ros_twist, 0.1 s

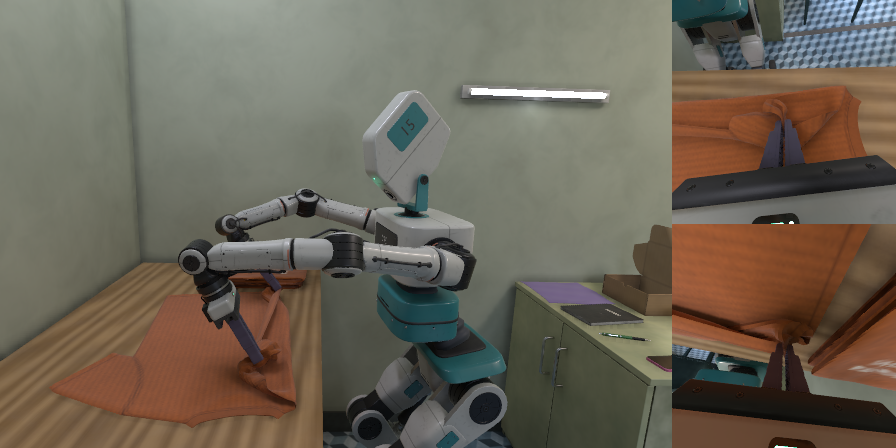R 448 -203 42, -60 0 -80, 0 -100 0, 6. L 519 265 45, -46 0 -89, 0 100 0, 4. Base. Camera 525 1155 518, -19 -96 -19, -98 19 3

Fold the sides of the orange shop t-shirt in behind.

right_twist: {linear: {x: 0.011, y: -0.001, z: 0.001}, angular: {x: 0.00, y: 0.00, z: 0.00}}
right_gripper: {position: 0.007}
left_twist: {linear: {x: 0.004, y: -0.001, z: -0.001}, angular: {x: 0.00, y: 0.00, z: 0.00}}
left_gripper: {position: 0.003}
cmd_vel: {linear: {x: 0.000, y: 0.000}, angular: {z: 0.00}}
